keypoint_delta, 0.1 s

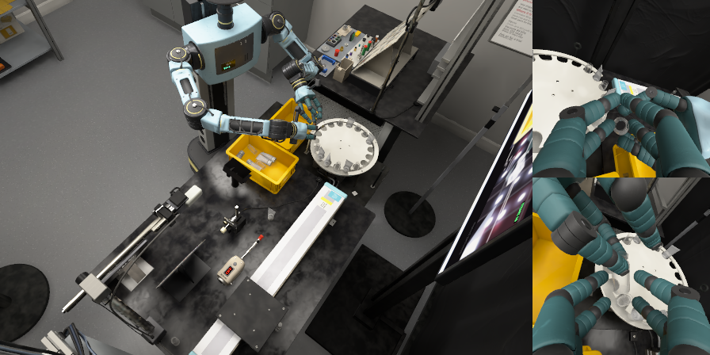R 237 1112 923, 65 59 49, 75 -40 -52, 28, tips 18 -22 131, 19 22 131, -19 21 131, -19 -21 131. L 255 1072 958, 42 37 -83, -66 -50 -56, 0, tips 19 5 131, 19 -8 131, -19 -15 131, -19 15 131. Base. Camera 2110, 5 85 53, 100 -5 0

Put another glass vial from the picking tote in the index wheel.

R481487491499504496493509501t500501500i500500499m500501500r500500500 L503488507497507501497506501t500497499i500504498m500506498r500494498 B500500500
